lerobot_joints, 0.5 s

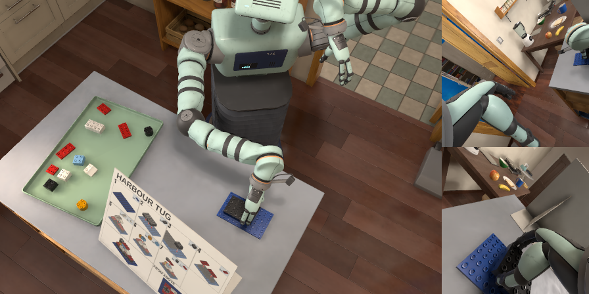R joints 96 32 -59 68 86 -124 128, 687 -106 53, 0 -1 -100, 80 -60 0, 59, tips 13 4 104, 17 75 105, 3 75 105. L joints 157 74 -82 117 165 -141 151, 382 159 334, 0 0 -100, -91 -42 0, 81, tips 13 10 103, 18 -89 104, 3 -90 105. Torso joints 144. Base. Camera 1121 -257 1199, -51 6 -86, 11 99 0
{"right_j1.pos": 96.4, "right_j2.pos": 31.9, "right_j3.pos": -58.6, "right_j4.pos": 68.3, "right_j5.pos": 86.0, "right_j6.pos": -123.5, "right_j7.pos": 127.6, "right_grip.pos": 73, "right_thumb_x.pos": 13.1, "right_thumb_y.pos": 4.0, "right_thumb_z.pos": 104.4, "right_index_x.pos": 17.3, "right_index_y.pos": 75.2, "right_index_z.pos": 105.4, "right_middle_x.pos": 3.3, "right_middle_y.pos": 75.3, "right_middle_z.pos": 105.0, "left_j1.pos": 157.5, "left_j2.pos": 73.7, "left_j3.pos": -82.0, "left_j4.pos": 116.7, "left_j5.pos": 164.6, "left_j6.pos": -140.6, "left_j7.pos": 151.5, "left_grip.pos": 100, "left_thumb_x.pos": 12.8, "left_thumb_y.pos": 10.3, "left_thumb_z.pos": 103.3, "left_index_x.pos": 17.8, "left_index_y.pos": -89.0, "left_index_z.pos": 104.3, "left_middle_x.pos": 3.5, "left_middle_y.pos": -89.5, "left_middle_z.pos": 105.2, "t1.pos": 144.4, "forward.pos": 0.0, "left.pos": 0.0, "turn_left.pos": 0.0}

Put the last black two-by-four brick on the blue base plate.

{"right_j1.pos": 93.7, "right_j2.pos": 33.0, "right_j3.pos": -58.7, "right_j4.pos": 70.9, "right_j5.pos": 83.5, "right_j6.pos": -120.4, "right_j7.pos": 126.4, "right_grip.pos": 53, "right_thumb_x.pos": 14.1, "right_thumb_y.pos": 36.2, "right_thumb_z.pos": 99.4, "right_index_x.pos": 17.4, "right_index_y.pos": 55.1, "right_index_z.pos": 104.4, "right_middle_x.pos": 3.3, "right_middle_y.pos": 64.2, "right_middle_z.pos": 104.0, "left_j1.pos": 157.5, "left_j2.pos": 73.7, "left_j3.pos": -82.0, "left_j4.pos": 116.8, "left_j5.pos": 164.6, "left_j6.pos": -140.6, "left_j7.pos": 151.5, "left_grip.pos": 100, "left_thumb_x.pos": 12.7, "left_thumb_y.pos": 10.3, "left_thumb_z.pos": 103.3, "left_index_x.pos": 17.8, "left_index_y.pos": -89.0, "left_index_z.pos": 104.3, "left_middle_x.pos": 3.5, "left_middle_y.pos": -89.5, "left_middle_z.pos": 105.3, "t1.pos": 144.4, "forward.pos": 0.0, "left.pos": 0.0, "turn_left.pos": 0.0}
